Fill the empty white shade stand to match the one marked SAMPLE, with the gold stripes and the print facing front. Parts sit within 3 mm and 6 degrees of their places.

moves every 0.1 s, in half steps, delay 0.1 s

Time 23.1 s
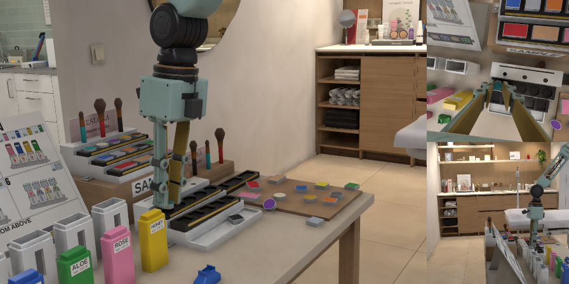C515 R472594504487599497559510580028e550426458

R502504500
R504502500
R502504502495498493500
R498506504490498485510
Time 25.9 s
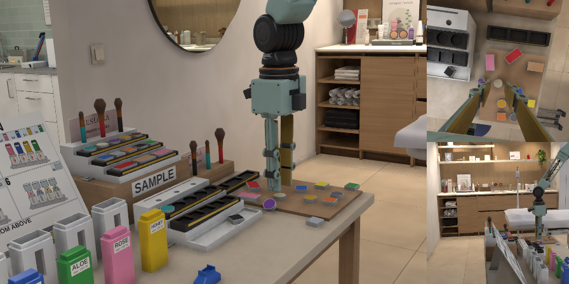C515 R535602543499600499560501580042e576425481

R500518500502500498500
R500532500
R500532500
R500518500500500498476
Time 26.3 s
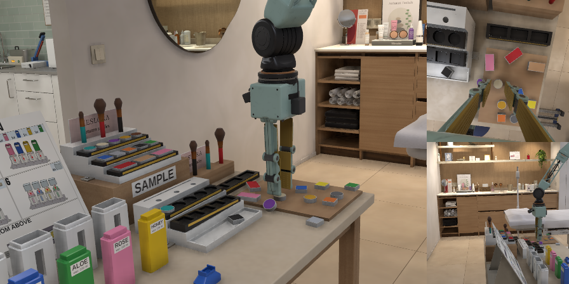C515 R535605543500600500560500580042e574426483

hold
hold
hold
hold
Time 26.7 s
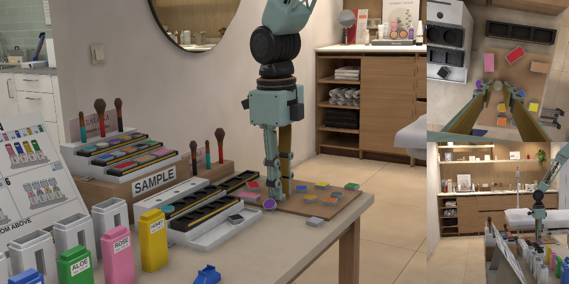C515 R535607543501600500560499580028e573428484

hold
R500496500
R494480497500500502500
R481460490
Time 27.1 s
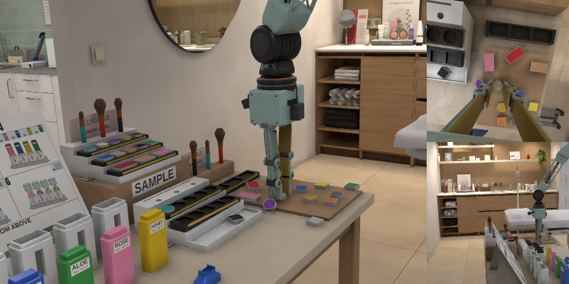C515 R535607543501600501560499580028e573428484

R447446472500500504500
R413446454497500506500
R390454441497500508500
R387466436497498510500
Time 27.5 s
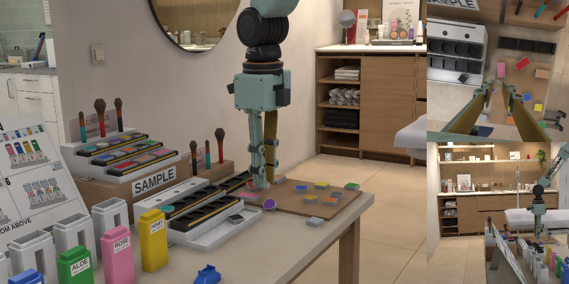C515 R522596536498600501560500580028e573423476

R383476436495498511500
R381480436494500513500
R381486436494500513500
R384490438495500511500
